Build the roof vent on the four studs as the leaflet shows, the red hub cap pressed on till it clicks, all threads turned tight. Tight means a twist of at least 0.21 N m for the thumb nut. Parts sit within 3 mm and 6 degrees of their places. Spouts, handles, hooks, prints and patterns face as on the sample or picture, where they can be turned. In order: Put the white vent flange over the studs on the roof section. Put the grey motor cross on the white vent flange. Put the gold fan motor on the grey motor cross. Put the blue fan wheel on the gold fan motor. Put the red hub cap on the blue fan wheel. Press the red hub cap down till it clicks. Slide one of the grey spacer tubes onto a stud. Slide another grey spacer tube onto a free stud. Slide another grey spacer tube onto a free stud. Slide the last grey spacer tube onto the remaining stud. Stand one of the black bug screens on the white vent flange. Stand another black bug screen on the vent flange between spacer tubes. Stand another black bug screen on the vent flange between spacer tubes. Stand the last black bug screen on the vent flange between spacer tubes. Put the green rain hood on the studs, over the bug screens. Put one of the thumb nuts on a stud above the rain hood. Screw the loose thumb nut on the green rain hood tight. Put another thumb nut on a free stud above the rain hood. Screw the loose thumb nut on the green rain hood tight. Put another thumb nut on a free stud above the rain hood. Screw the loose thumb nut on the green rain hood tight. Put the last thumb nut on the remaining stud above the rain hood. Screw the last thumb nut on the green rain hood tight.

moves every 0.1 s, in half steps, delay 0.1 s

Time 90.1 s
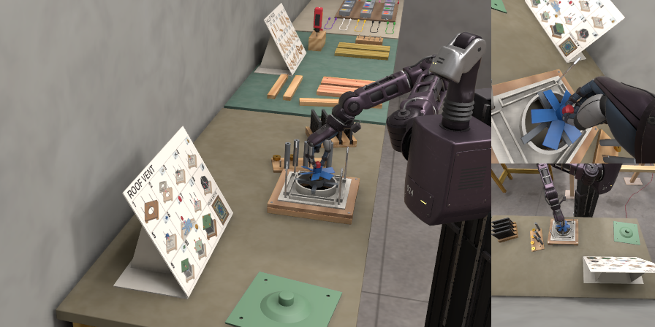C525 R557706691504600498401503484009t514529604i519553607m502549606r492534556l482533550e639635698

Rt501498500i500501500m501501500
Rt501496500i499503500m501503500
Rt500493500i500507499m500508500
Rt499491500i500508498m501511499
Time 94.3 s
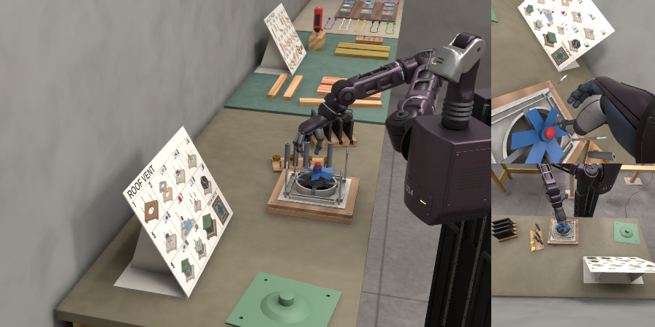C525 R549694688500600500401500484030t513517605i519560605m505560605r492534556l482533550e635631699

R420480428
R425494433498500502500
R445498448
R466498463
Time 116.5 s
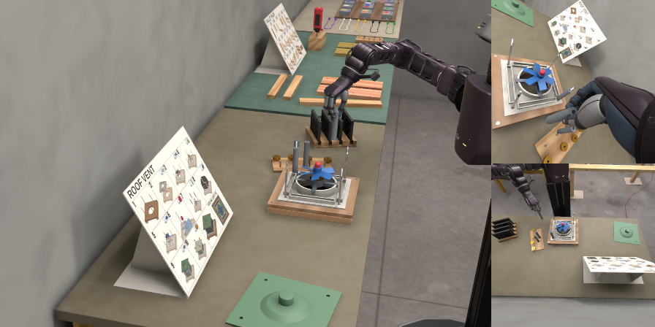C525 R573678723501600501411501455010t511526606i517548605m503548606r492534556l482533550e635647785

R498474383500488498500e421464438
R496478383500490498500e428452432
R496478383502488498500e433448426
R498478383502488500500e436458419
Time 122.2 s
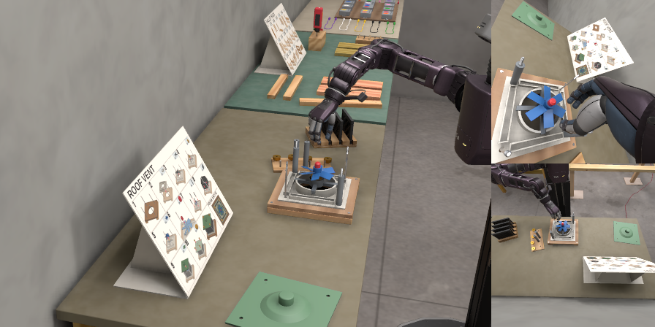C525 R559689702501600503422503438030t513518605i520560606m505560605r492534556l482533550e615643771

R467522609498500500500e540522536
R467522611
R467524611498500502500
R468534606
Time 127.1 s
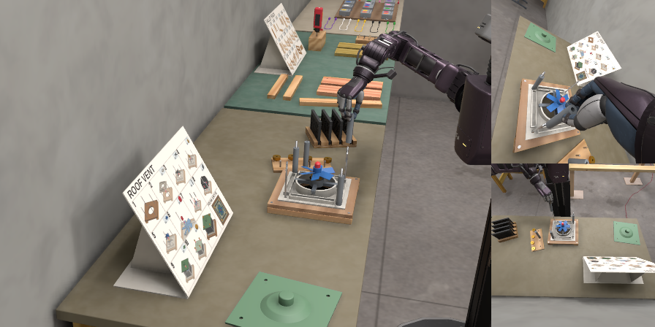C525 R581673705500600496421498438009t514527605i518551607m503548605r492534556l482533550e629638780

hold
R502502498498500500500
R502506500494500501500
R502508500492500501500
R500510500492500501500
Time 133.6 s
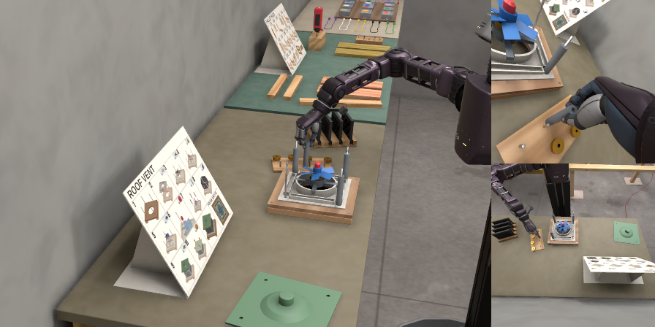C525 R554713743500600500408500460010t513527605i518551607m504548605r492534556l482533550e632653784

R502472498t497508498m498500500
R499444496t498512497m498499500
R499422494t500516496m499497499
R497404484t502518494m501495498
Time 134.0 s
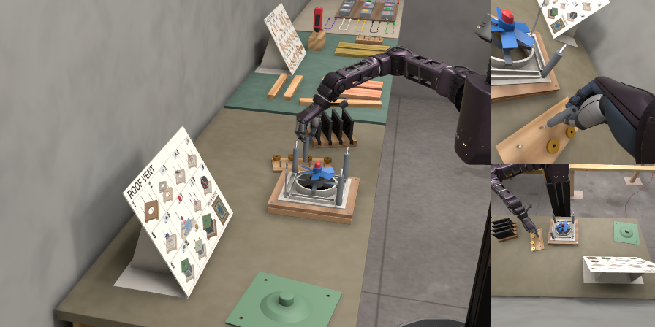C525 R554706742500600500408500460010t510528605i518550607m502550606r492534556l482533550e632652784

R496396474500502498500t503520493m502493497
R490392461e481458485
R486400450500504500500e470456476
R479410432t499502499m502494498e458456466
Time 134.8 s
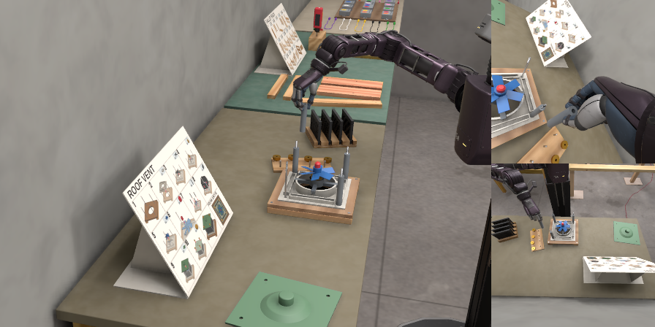C525 R547672722500600500407500464011t511526605i518549607m504549606r492534556l482533550e621637774

R469482392500506500500t503519494i499496499
R466490390500506502500
R466492390500506502500
R468492390500506500500e451482409
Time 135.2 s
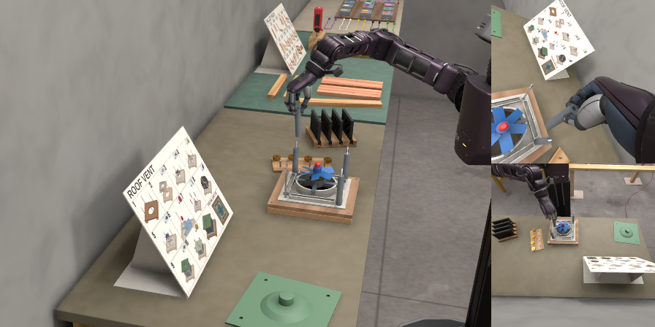C525 R540668701501600500405501468010t512529604i517552607m504551606r492534556l482533550e609632759

R469494392498506500500i499492498e456484404
R472506401498506502500
R477522419500506502500t500514495
R486528450
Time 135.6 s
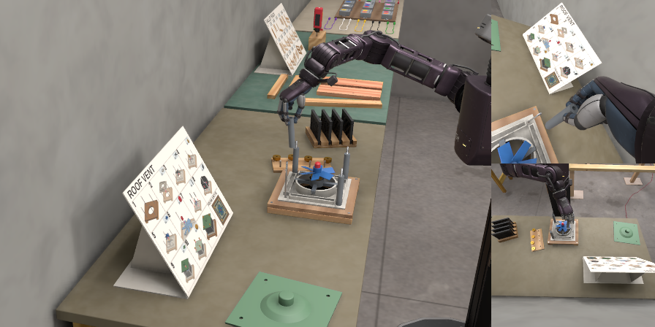C525 R534669680501600500404501472010t513530604i517553608m504551606r492534556l482533550e600629741

R494528477
R501516494
hold
hold
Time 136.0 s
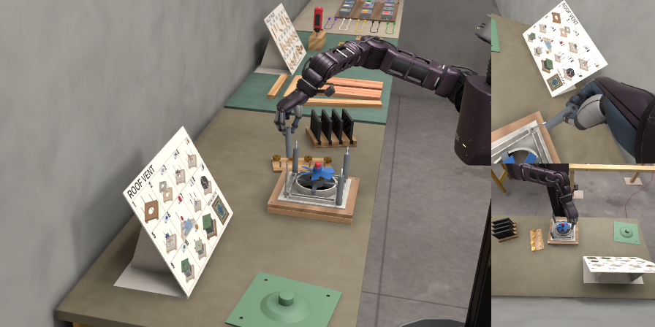C525 R532673676501600500404500473010t513530604i517553608m504551606r492534556l482533550e598632735

hold
R502500500498500502500
R504502499495500505500
R504502499493500507500
R506502499493500509500
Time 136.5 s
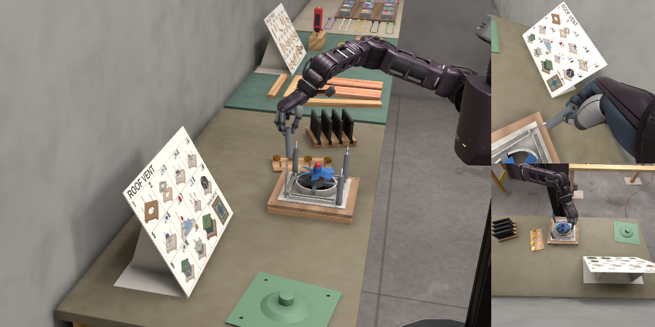C525 R532674676499600498404499473010t513530604i517553608m504551606r492534556l482533550e598632736

R506502499493500509500
R506504499493500509500
R504502499495500507500
R504502499495500507500
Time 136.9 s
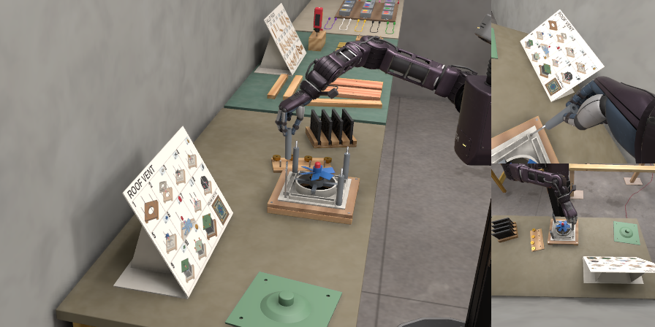C525 R533674676493600493404492473010t513530604i517553608m504551606r492534556l482533550e599633740

hold
hold
hold
R503502495
R503506495
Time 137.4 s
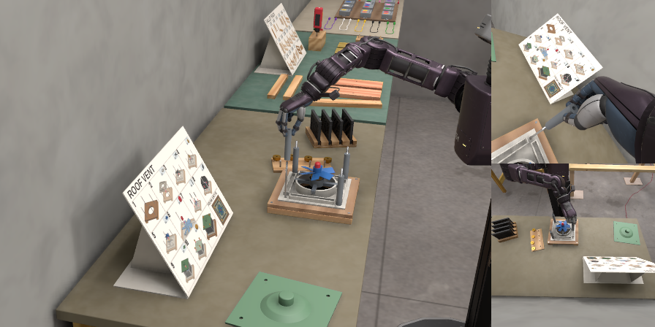C525 R533675676490599491404488473010t513530604i517553608m504551606r492534556l482533550e599634742

R504510497
R502510498
R502508498
R504508497
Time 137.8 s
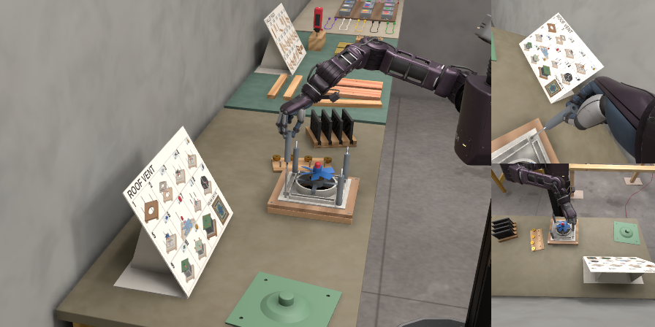C525 R533677676490599491404488473010t513530604i517553608m504551606r492534556l482533550e599635742

hold
hold
hold
R502512498
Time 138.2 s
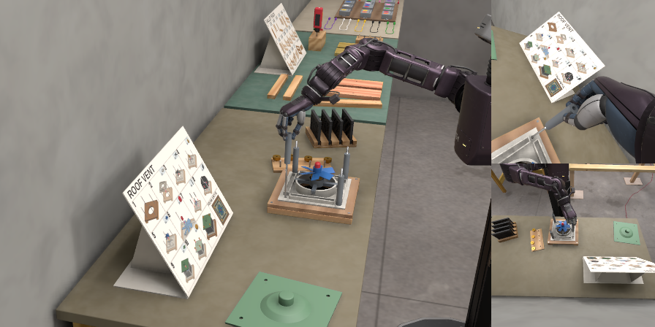C525 R533678676490599491404488473010t513530604i517553608m504551606r492534556l482533550e599635742

R502528498e498508500
R502550498
R502564498
R502576498
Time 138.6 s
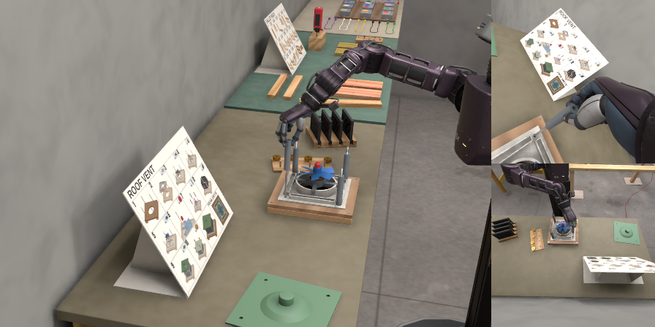C525 R533685676490599491404488473010t513530604i517553608m504551606r492534556l482533550e598637742

R502578500
R504574499
R504570497e496536499
R504554497e495526495
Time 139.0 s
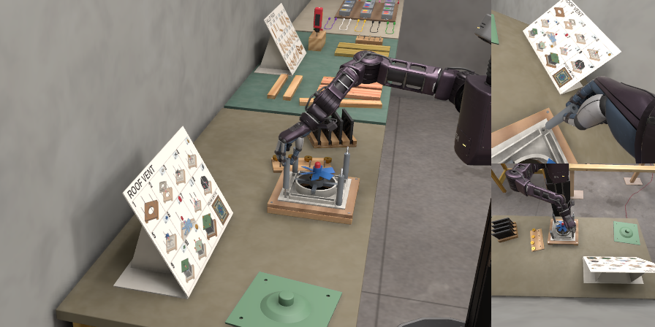C525 R533700676490599491404488473010t513530604i517553608m504551606r492534556l482533550e597646742

R502536498e497516496
R502516498
hold
hold
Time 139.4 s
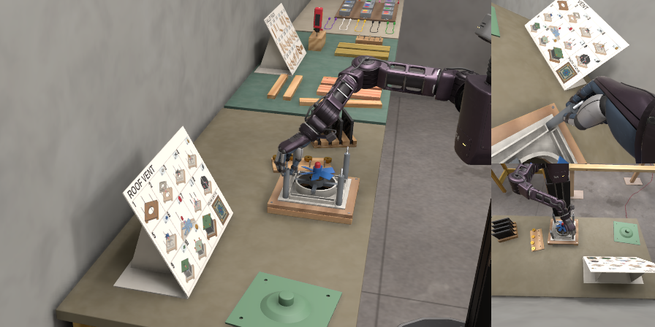C525 R533706676490599491404488473010t513530604i517553608m504551606r492534556l482533550e596650741

hold
Rt500507498i500496499m500497499
Rt500500501i500499500m500499500
Rt500498500i499502500m500502500
Rt500496500i499504500m500504500
Rt500490499i499510498m500510499
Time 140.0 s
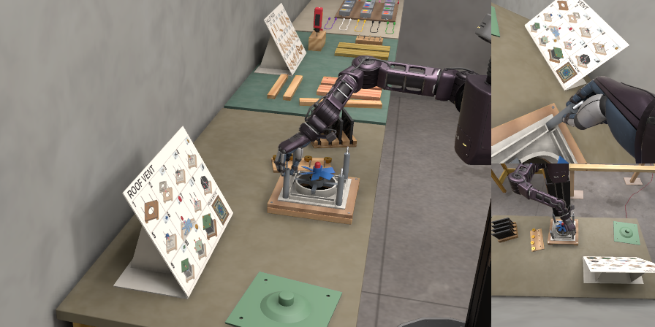C525 R533706676490599491404488473014t513527605i517555608m504552607r492534556l482533550e596650741

Rt500490500i501508498m501509499
Rt500495500i502504498m501504499
Ri503499499
Rt500501500i502497500
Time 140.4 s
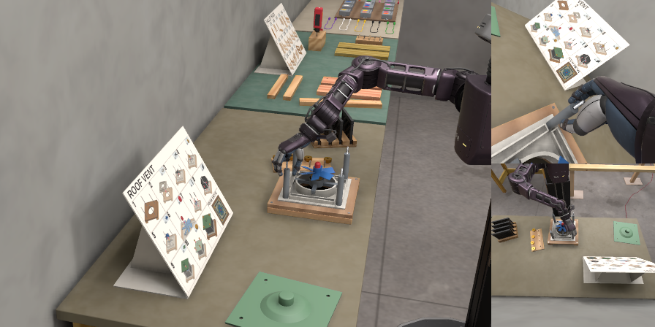C525 R533706676490599491404488473030t513519605i518562605m505560605r492534556l482533550e596650741

hold
R502492498
R502480498
R505456503
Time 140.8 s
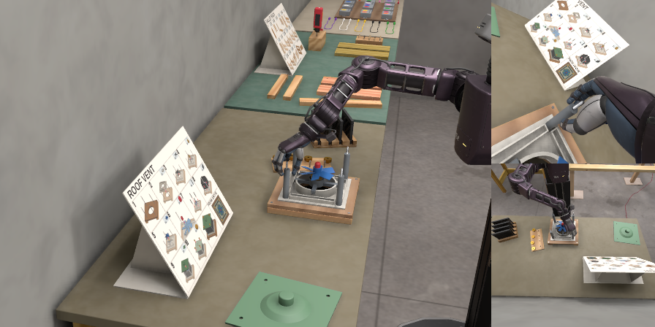C525 R533706676490599491404488473028t513519605i520559606m505560605r492534556l482533550e596650741

R508428513
R516414534
R524416561502502500500
R532434588502504498500m500499500e546458576
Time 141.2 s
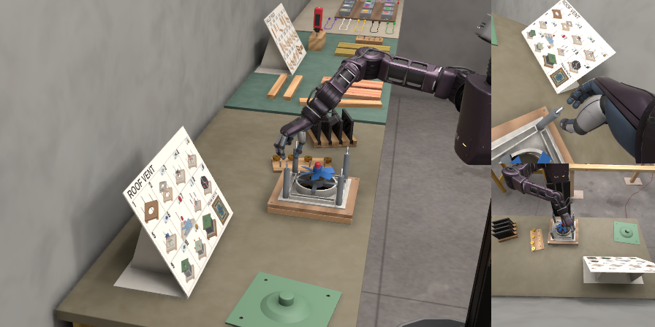C525 R535692681490599491404488473028t513519605i520559606m505560605r492534556l482533550e598643745

R537452604501504496500
R540472609501504496500
R542486611504504497500
R542496611504504497500
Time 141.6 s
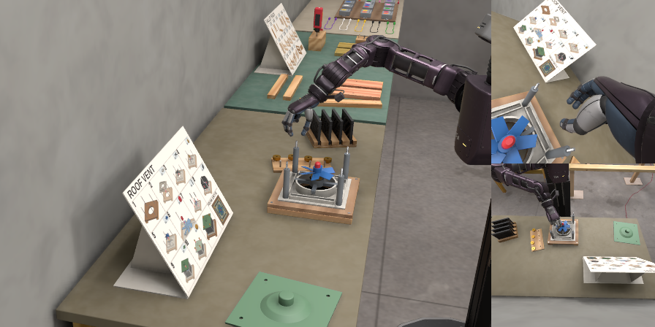C525 R542684701491599492403490476027t513519605i520559606m505559605r492534556l482533550e608638761

R540502613504504497500e575508575
R540508613503502495500
R540512611503502495500
R542516611501504496500
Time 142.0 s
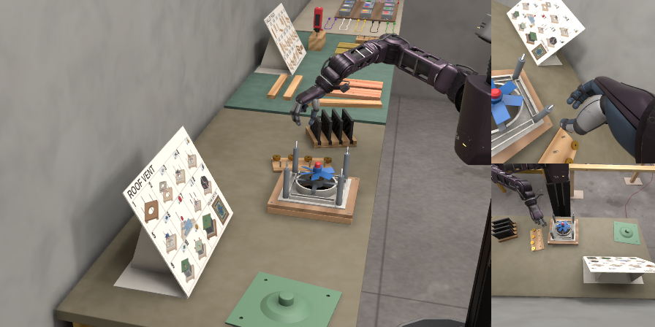C525 R549685724493600495403492478027t513519605i520559606m505559605r492534556l482533550e622640776

R540518611502504498500
R540518611504504497500
R540518611504504497500
R540518611503504495500
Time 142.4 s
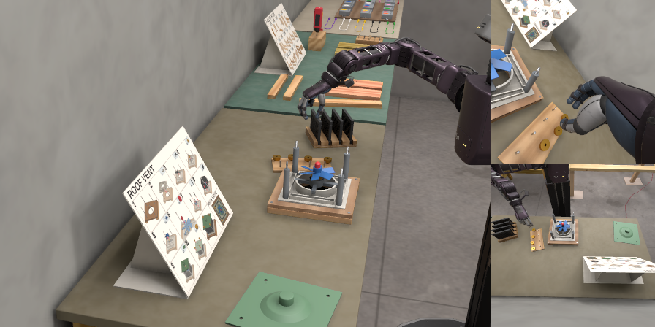C525 R557688746495600496402494480027t513519605i520559606m505559605r492534556l482533550e638646786

R540518611
R540518611502504498500
R540520611504504497500
R540518609504504497500
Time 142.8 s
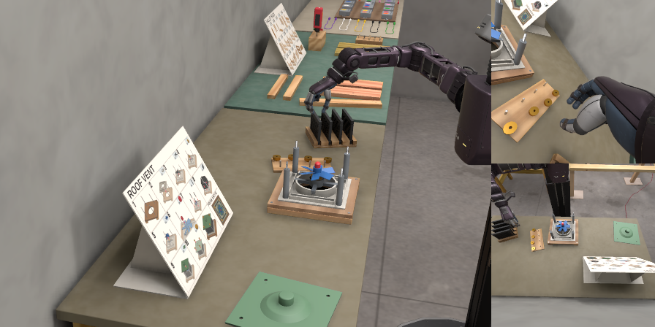C525 R565692769496600497402496483027t513519605i520559606m505559605r492534556l482533550e652651792

R538518609504504497500
R538518611504504497500
R538520611503504495500
R537526604
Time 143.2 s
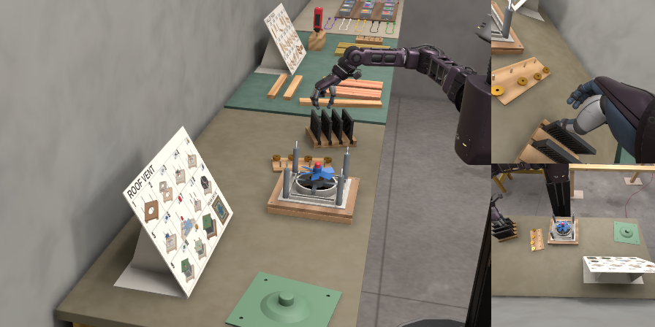C525 R573696791498600499401498485027t513519605i520559606m505559605r492534556l482533550e661654793

R533538592502504498500
R523542567
R514540534
R504526510
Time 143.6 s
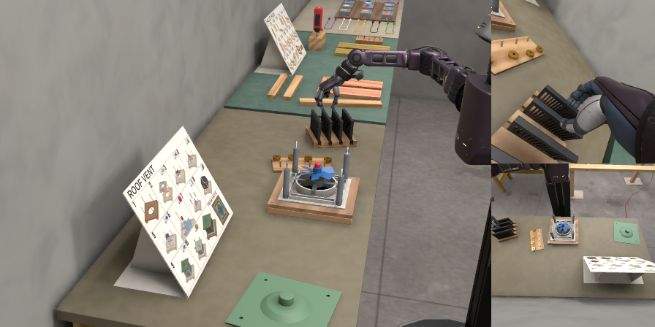C525 R578703808500600499401499487027t513519605i520559606m505559605r492534556l482533550e664655793

hold
R500502498502500500500
hold
hold
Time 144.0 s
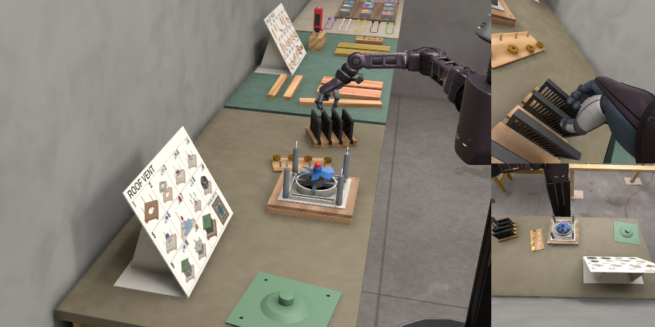C525 R579706809500600500401500487027t513519605i520559606m505559605r492534556l482533550e664655793

hold
hold
R499498496
hold
R499500496
R499500496
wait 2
R499506496500502500500t500501500i500499500
R499514494t500508498i500495499m500497499r500500499l500500499
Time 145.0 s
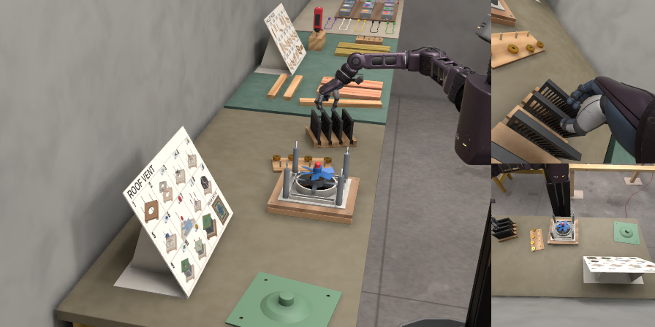C525 R578706808500600500401500487027t513519605i520559606m505559605r492534556l482533550e664655793

R501524494500502498500t500503500i500497500m500497500r499500500l501500500
R501530496t501509498i500495499m500496499r500500499l501500499
R499528496t500498500i501500500m500501500r500500501l501500500
R500522498i500501500m501500500
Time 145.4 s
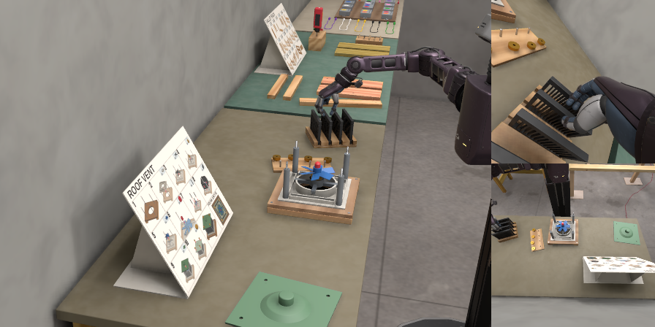C525 R578710808501600500401501488018t513525604i520555605m505556605r491534555l482533550e663656793

R500512498t499496501
hold
hold
hold
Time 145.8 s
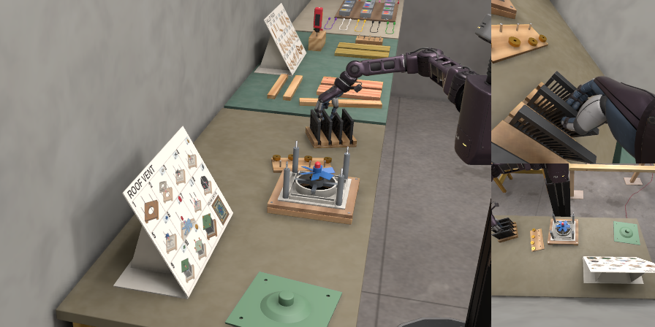C525 R578714808501600500401501488021t512522604i520556605m506556605r492534556l483533550e663656793

Rt501506500i498494500m498494500
Rt502515499i498492499m498490498
Ri499491498m498490497
Ri499490497m500490496
Rt501514496i499490497m500489495
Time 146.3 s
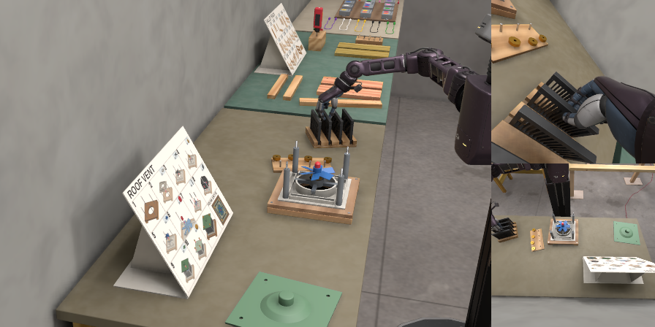C525 R578714808501600500401501488007t514530605i518550605m504549604r492534556l483533550e663656793

Rt502521493i499490497m501489495
Rt503528488i500489496m501489494
Ri500488495m501488493
Ri499487494
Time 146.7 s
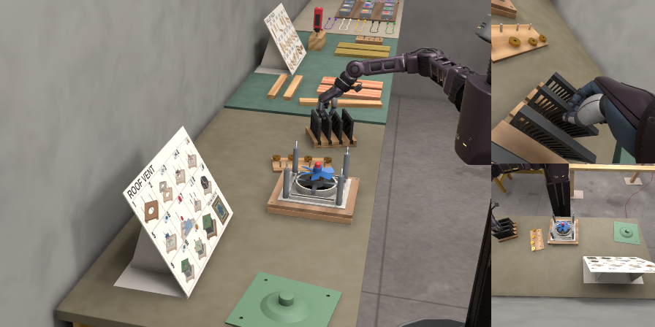C525 R578713808501600500401501488005t514531605i518548605m504548604r492534556l483533550e663656793

hold
hold
R499486496
R499468496
R500438498
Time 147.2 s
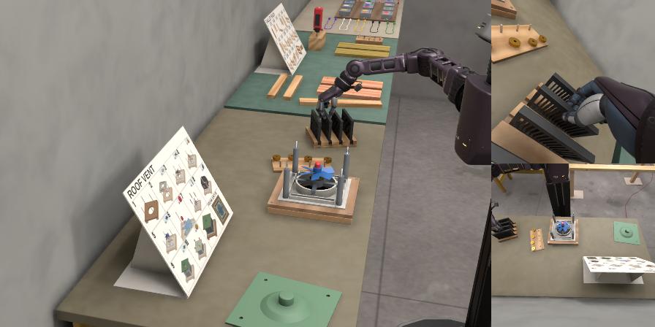C525 R578712808501600500401501488004t514531605i519547605m505547604r492534556l483533550e663656793

R501412496
R499394484500498500500
R495392468500492500500
R488406439500484500500
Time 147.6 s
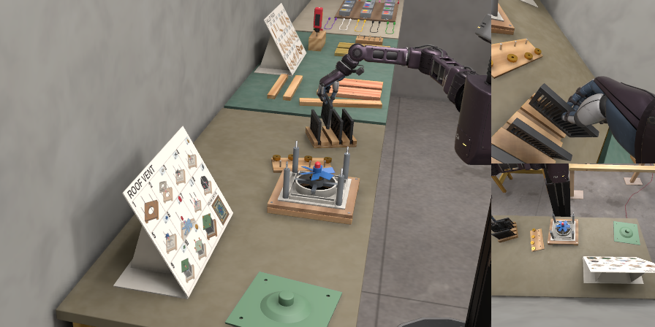C525 R578695806500600500401500487004t515530605i519548605m505547603r492534556l483533550e664655793

R482426412500478500500
R479448392502474500500
R477462382500470500500
R477474378500470500500
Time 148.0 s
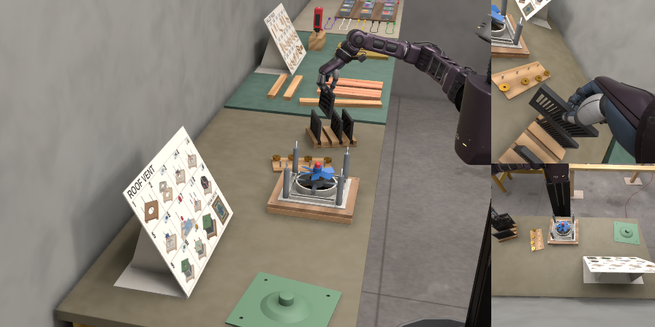C525 R575681789500600501404500472004t515530605i519548605m505547603r492534556l483533550e661653793

R477480380500470500500
R477480378500470500500
R477482378498470500500e449478486
R477482378498470500500
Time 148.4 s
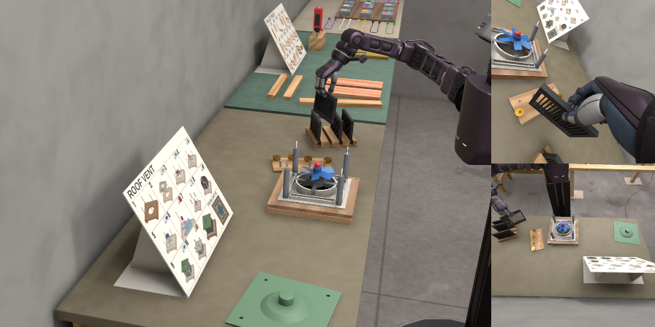C525 R570677766500600501412501453004t515530605i519547605m505547603r492534556l483533550e653651792

R477482378500468500500
R479482378500468498500
R477482378500470500500
R477482380500470500500
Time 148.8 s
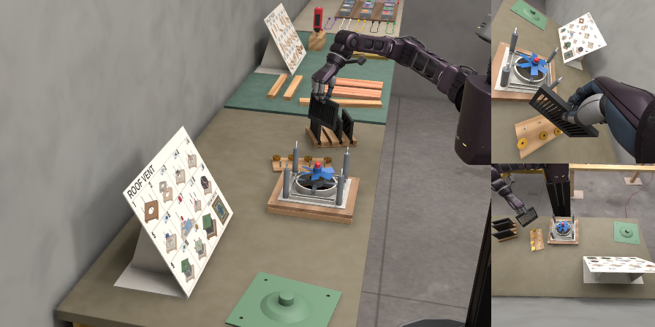C525 R565674742501600501423501436004t515530605i519547605m505547603r492534556l483533550e641646788

R479482380500470500500e428474457
R479482378500470500500e427470449
R479480378500470500500
R479482380498470500500
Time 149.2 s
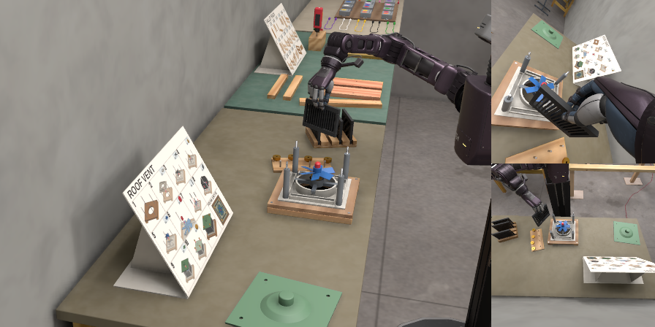C525 R561671719501600502438502421004t515530605i519547605m505547603r492534556l483533550e626641779

R477482380498470500500
R479486380500470500500
R479490380500470502500e434488415
R479502380500470502500e439492410
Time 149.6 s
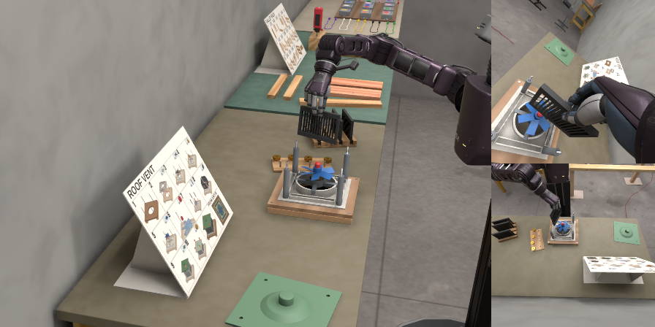C525 R556668695501600502456502410004t515530605i519547605m505547603r492534556l483533550e611637764

R479514384498470502500e445502409
R484536401500476500500
R488554423500482500500
R493552455500490500500
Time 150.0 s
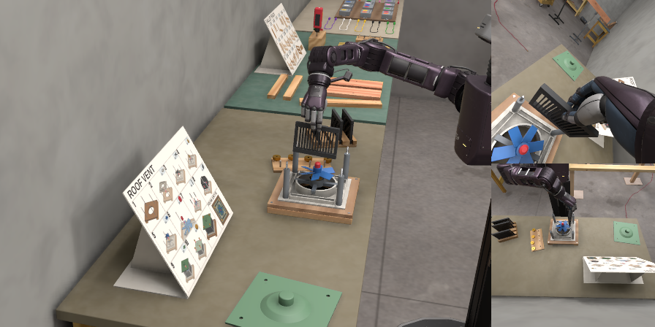C525 R552672674501600502473502404004t515530605i519547605m505547603r492534556l483533550e600638747

R499540480
R503520495498498502500
R504508499
hold
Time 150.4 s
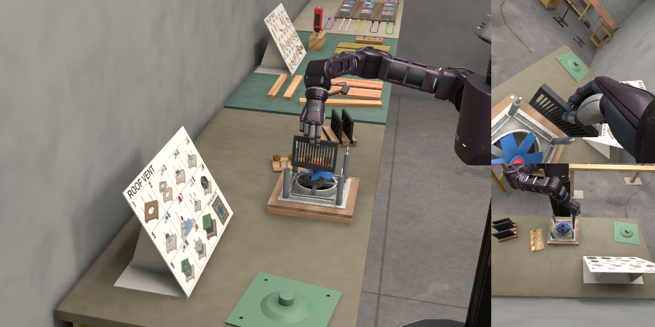C525 R551679670500600501477501403004t515530605i519547605m505547603r492534556l483533550e597642742

hold
R502498498
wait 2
R504498499
hold
R504498499
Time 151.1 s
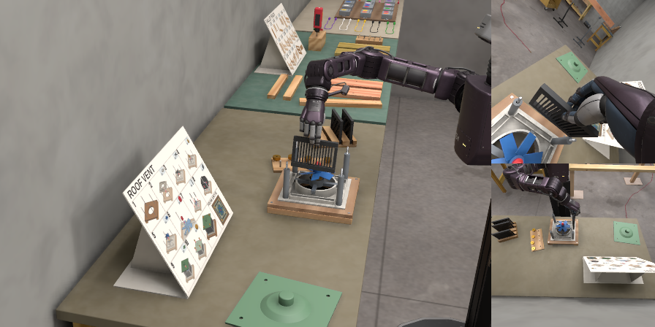C525 R551679670500600501477501403004t515530605i519547605m505547603r492534556l483533550e597643743

hold
hold
hold
R502504498504498497500
R502512498507496495500
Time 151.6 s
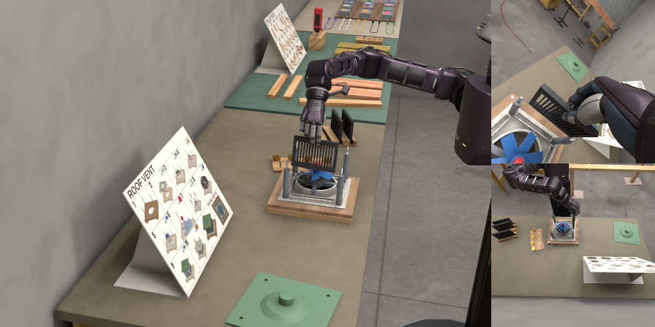C525 R552679671500600501477501403004t515530605i519547605m505547603r492534556l483533550e597643743

R502536498509492493500
R502558498511492492500
R502578498e492534489
R502582498e495532497
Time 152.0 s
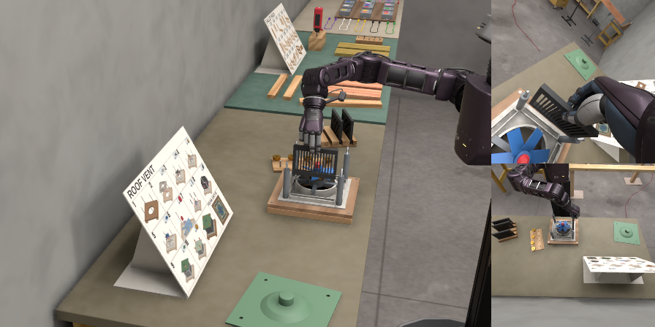C525 R552688671505600508482508402004t515530605i519547605m505547603r492534556l483533550e596646740

R502568498
R502546498
R502522498
hold
